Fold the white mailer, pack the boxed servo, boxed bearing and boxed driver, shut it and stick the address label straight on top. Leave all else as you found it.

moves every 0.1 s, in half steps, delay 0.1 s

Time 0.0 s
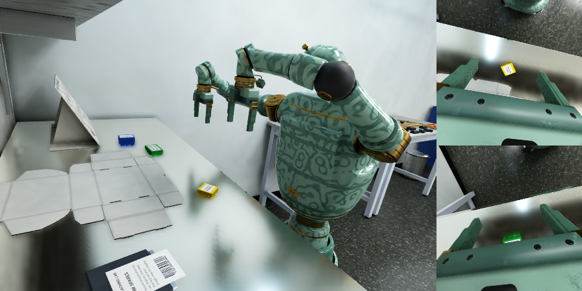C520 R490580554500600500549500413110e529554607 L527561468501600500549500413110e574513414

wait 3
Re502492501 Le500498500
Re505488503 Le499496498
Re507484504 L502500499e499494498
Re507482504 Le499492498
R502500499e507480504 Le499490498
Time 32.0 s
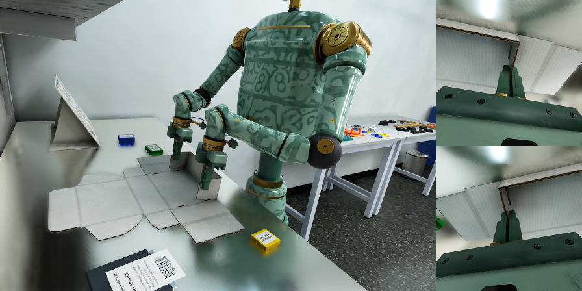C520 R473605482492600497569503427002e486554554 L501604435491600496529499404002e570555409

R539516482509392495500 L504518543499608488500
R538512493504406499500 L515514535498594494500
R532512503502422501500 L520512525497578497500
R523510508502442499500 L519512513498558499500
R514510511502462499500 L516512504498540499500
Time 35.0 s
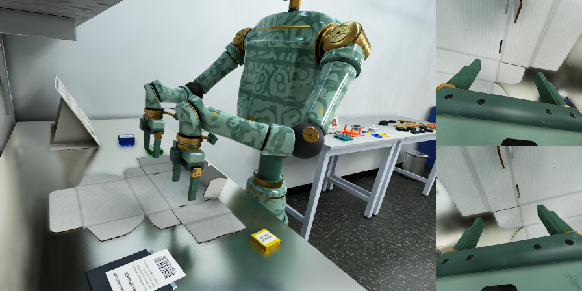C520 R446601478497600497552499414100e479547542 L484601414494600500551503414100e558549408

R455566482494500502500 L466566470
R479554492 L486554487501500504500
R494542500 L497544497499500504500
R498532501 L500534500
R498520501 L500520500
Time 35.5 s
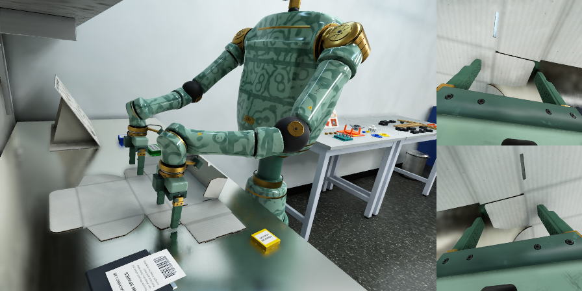C520 R438615475498600494552496415100e480546536 L478615408493600503551506414100e553548411

hold
hold
hold
R508504493498498499500 L500510508
R517504489 L498508515
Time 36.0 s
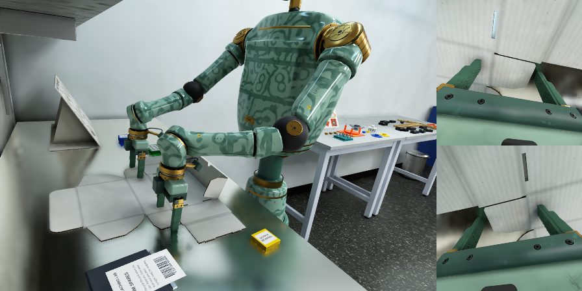C520 R438617475497600495551497414100e480546535 L478616408493600500551504414100e553548412

R520504484 L495506520
R518504482 L491506526
R513504486498500499500 L492504523503498503500
R506502492500500500500 L493502519502498501500
R508496491502500501500 L492496517498498499500
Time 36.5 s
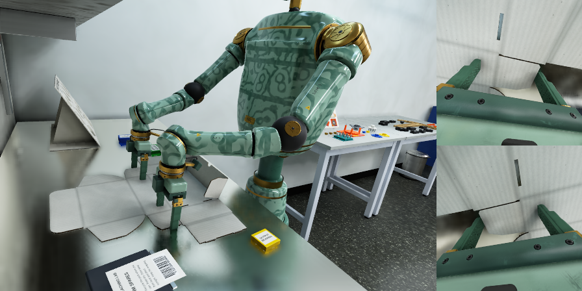C520 R441617472496600495552498415101e481547534 L478616410493600499551503414102e552549413

R507488490505502503500 L492488517495500497500
R509480487509502504500 L492480517493500496500
R511472482510500507500 L491474519490500495500
R515470479513500509500 L488472522488498493500
R516472477513500509500 L486472525486498494500
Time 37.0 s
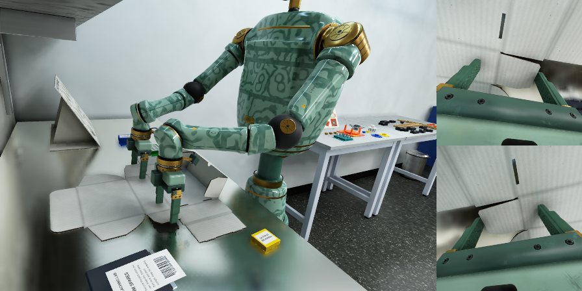C520 R441614472491599505551509415102e481545531 L477612411499600491551493414102e549548414

R516478477512502507500 L487478527488500493500
R515484479507502504500 L488484522493500496500
R505488494500500500500 L498488507
R494492514488498493478 L509492489512500507478
R481500541462496476500 L527502463540502522500
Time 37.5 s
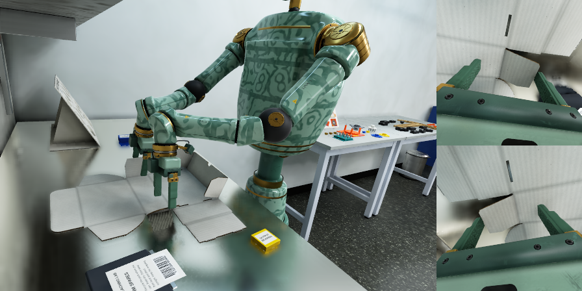C520 R442608469484597516550522416101e482544525 L475606414505598480551480416100e544546418

R471506558436494460460 L536508446565504537463
R469516557429496458475 L536518446571506542500
R471526544438498466487 L525526457561504538491
R482526524458498477500 L514526475541502526500
R489518514475498486500 L506520486525500515500
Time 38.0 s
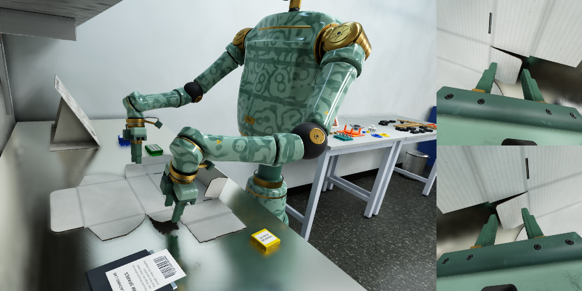C520 R436611481512595471551469420045e479548547 L482610403479594526546534418046e564550405

R497506503488500493500 L503508497510500507500
R501502502
R502500501500500500500
L500500500500500500500
hold
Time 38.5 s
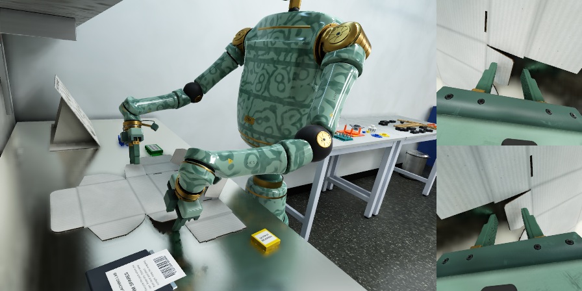C520 R435614482519589460549456425045e479548548 L483612401472589537543546422046e566551404

hold
R508498493 L497498511
R518498484 L494496523498498501500
R519498480 L493494525
R515492481 L490492522
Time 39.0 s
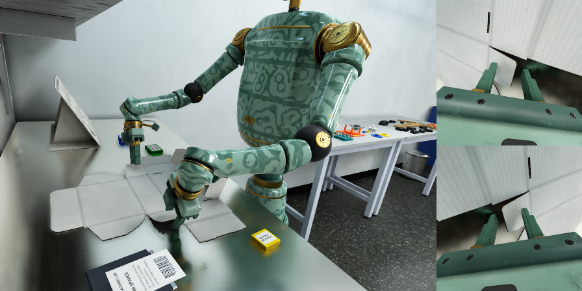C520 R437614481519590460549456425045e480549548 L482612403472589536544546423046e566551405

R513486481 L489486520
R513482481 L487480520
R517474478 L488472522
R518468476502500499500 L486468525
R519468473 L483466528500500500500
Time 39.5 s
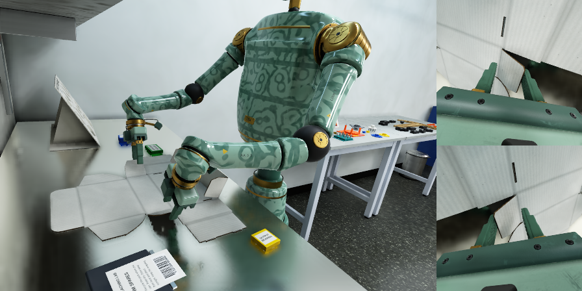C520 R440610476519590460549456424045e481549548 L480608409471589536544545422046e565552406

R520468467 L480468533
R522472462 L478474538499500498500
R525478457500498500500 L475480543498500499500
R527490457502500501500 L474488545
R528500454 L474498547
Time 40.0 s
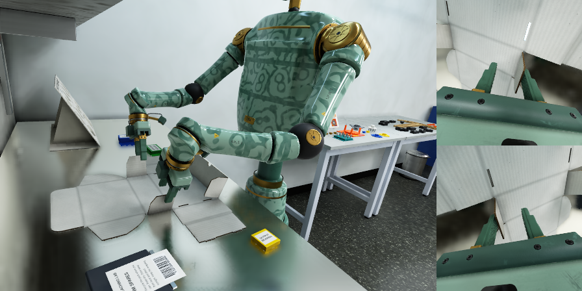C520 R446602466519590461549457424045e481548542 L473600418472590534545544422046e560551409

R529510456 L476510545500500500500
R524518462 L478520540
R520524467 L480526533498500499500
R515528473501500502500 L485528525
R511526482 L489526518
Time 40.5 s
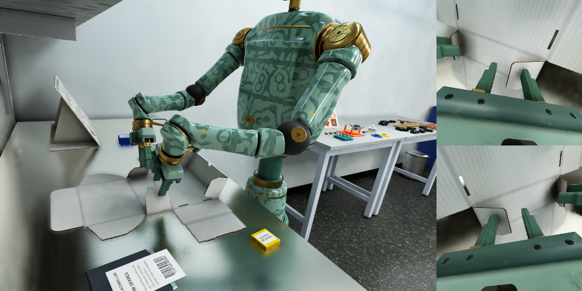C520 R452606457518591462549458423045e483549536 L468604428473590534545543422046e555551414

R507520490 L495520512
R505512494 L498512507
hold
hold
hold
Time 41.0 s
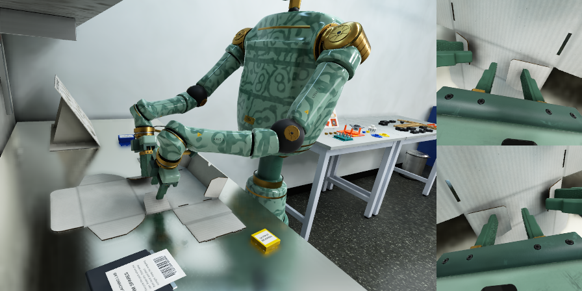C520 R454610454517591463549459423045e485549533 L466608430473590533545542421046e553551417

R496484507502500501500 L505486494
R489470518504500501500 L509470487498502499500
R482464530509502504500 L515462473490500495500
R476464540515502508500 L522462460485500492500
R471472550520500513500 L529470450480498489500
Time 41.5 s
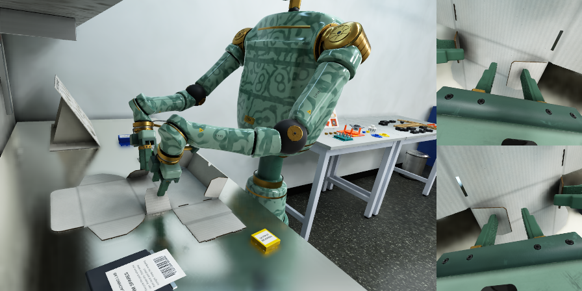C520 R451604458515593467549464421045e482548537 L468602427475592529546538420046e555550413

R470476553522500512500 L532474445477498484500
R469478543522502510500 L525464449477502480500
R470476525519502509500 L517448459480506475496
R469476515516500504500 L515436473492512471500
R469476509513500500500 L518432484505516467500
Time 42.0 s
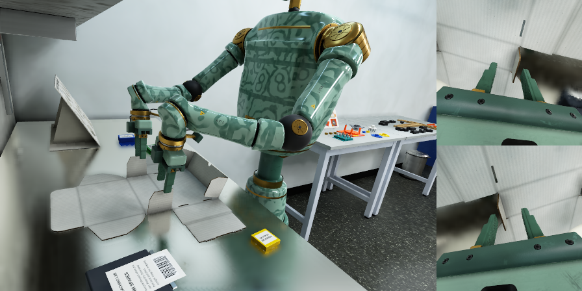C520 R443599468506598482551482416045e478545538 L474594415489598513549517414042e553545407

R471484507507500496500 L519438494512516469500
R478492502502500491500 L515450500514514475500
R487494500500500492500 L509468502510510485500
R496496499 L504486501504504493500
hold
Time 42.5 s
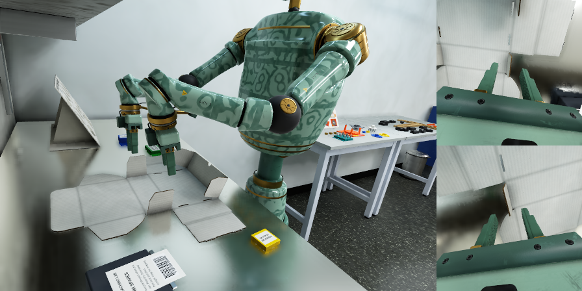C520 R437595469510599488551484415045e474539533 L478581413512597520541514410042e543535405

hold
hold
hold
R499514498501500498494
R499528496501500496483
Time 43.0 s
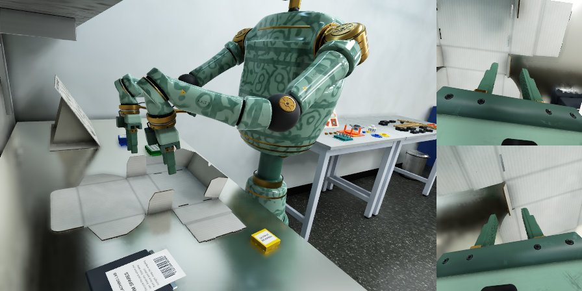C520 R437595469510599488551484415044e474539533 L478580413513597521541514410042e543534405

R500540492502498493500
R500544492501498496492 L500500500
R502542493501500498500
R503534495500500500480
R503518495
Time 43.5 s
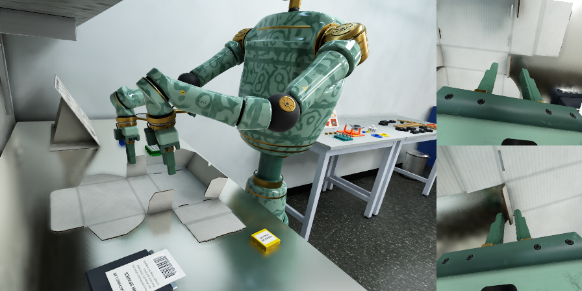C520 R437606467515598490551483415006e476537526 L478581413513597521541513410042e543534405

R502510501
R505506503496502509500
R510502505489500520500
R518496511480500533500
R525492515473500543500
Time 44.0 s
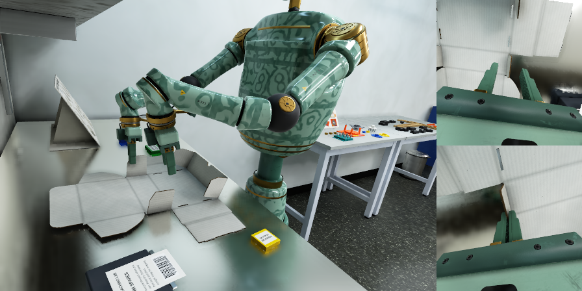C520 R437605467507599485552484416002e477540530 L478581413513597521541514410042e543534405

R532492518467500551500
R534494517466500556500
R534498515466500554500
R528502511470500546500
R521506506475500536500
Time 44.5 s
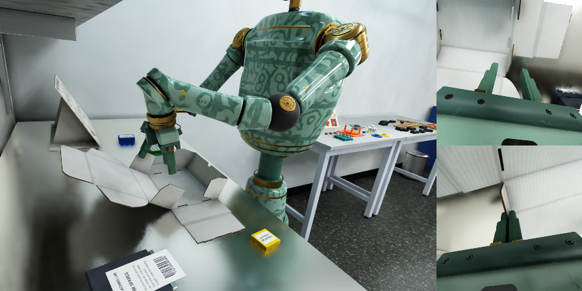C520 R443600471462582458559486420002e487555559 L478580414513597521541514410042e543534405

R514508504483500526500
R507510502491500513500
R502510499497502505500
hold
hold
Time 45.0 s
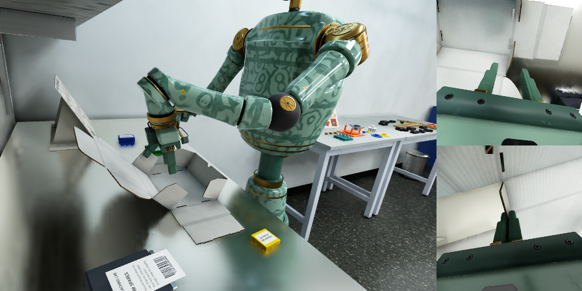C520 R445600472450570450561487422002e496558568 L478580414513597521541514410042e543534405

L498516501499502498497
L498534499501504498494
L498550501503504495500
L501556502503504495490
L504560505
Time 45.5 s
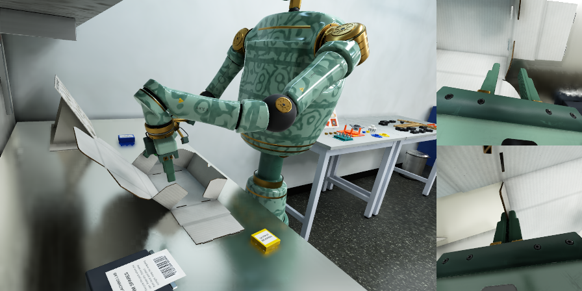C520 R445600472450570450561488422002e496558567 L478588414516596521539514409026e541535408

L507558508502502499495
L507552508
L504540507500500500480
L501524504498500501500
R500512500498500501540
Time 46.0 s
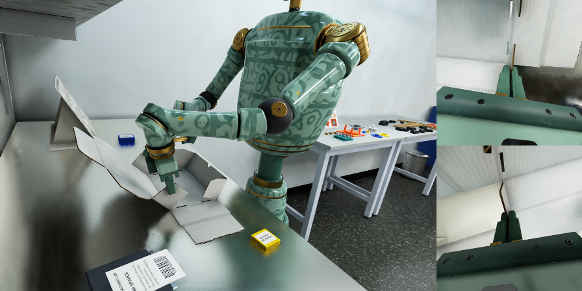C520 R445600472450570450561488422002e496558567 L480600416518596522538514409002e541538412

R499512498500500500540 L501514502
R500504500500500500529 L501518502
R520502511507504496500e505502503 L505520503496500507500
R541510526516508491500 L510520505491500517500
R560516534523512487500 L515524510483500528500
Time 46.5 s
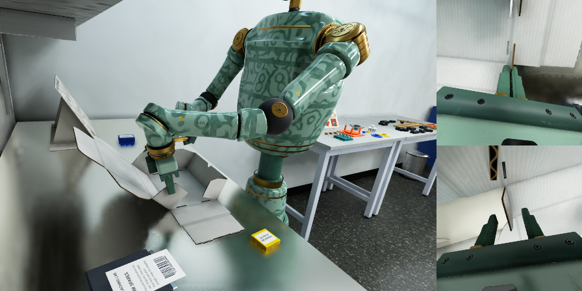C520 R450602475450574455559490420046e498559568 L480600416514597520537513408002e544541411

R570518540527514486503 L520526513477498536500e592564486
R565516537527512486500 L525530514474498541500
R553512530524510489500 L527534513475500543500
R530508518 L527536513474500541500
L527538513474500539500
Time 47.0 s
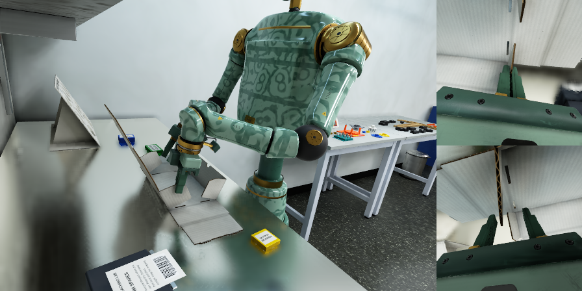C520 R464605483455585474551501414049e506563566 L484601419479598500535507407002e564552407

R498502501501502498500 L524538512476500538500
R498500499 L520534511480500533500
L514528506486500523500
L512522505491500513500
L507516502497500503500
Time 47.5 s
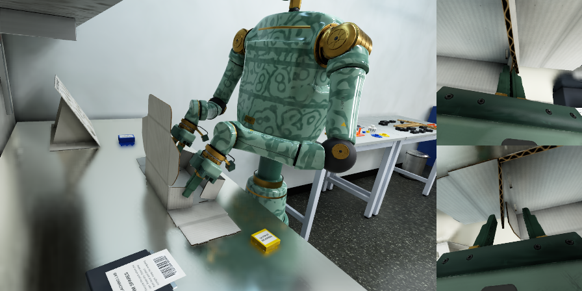C520 R465605483455586475550501413049e507564566 L488605421448583481534500406002e585558408

hold
L507516502
hold
R499502498
R497514497
R496526495502500501500
R496534495
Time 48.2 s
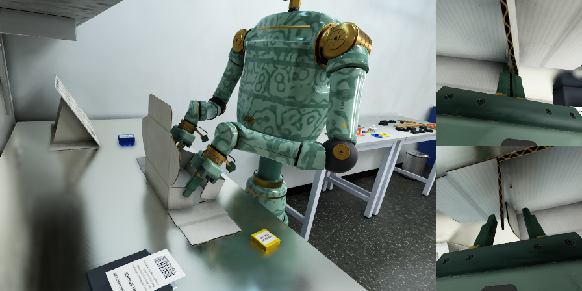C520 R464607483455586475550501413049e507564566 L488605421447583480534500406002e586559409

R495534497e493498498
R490524495e488496495
R485516492e486498489
R482518489e488498487
R480520487498502501479
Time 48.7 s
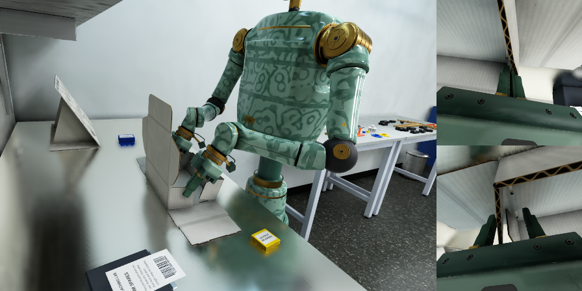C520 R462612481455586477550502413049e505564563 L488605421447583480534500406002e586559409

R488520487
R498516486499500502463
R507512488
R509512489499500502486
hold
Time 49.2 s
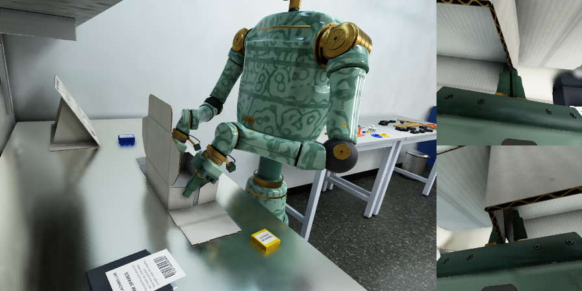C520 R458614479456587477550502413013e503563560 L488605421447583480535499406002e586559409

R503512495
hold
hold
hold
hold
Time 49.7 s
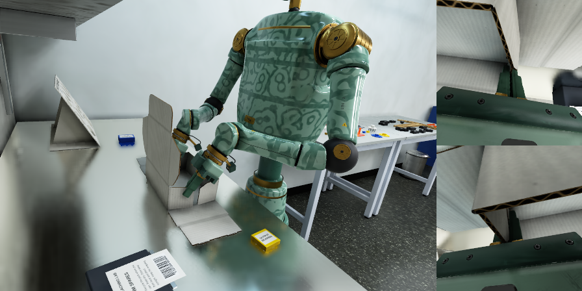C520 R459614478457587477550502414003e503563559 L488605421447582480535500406002e586559409

L507516502499500498526
hold
hold
hold
L502494499
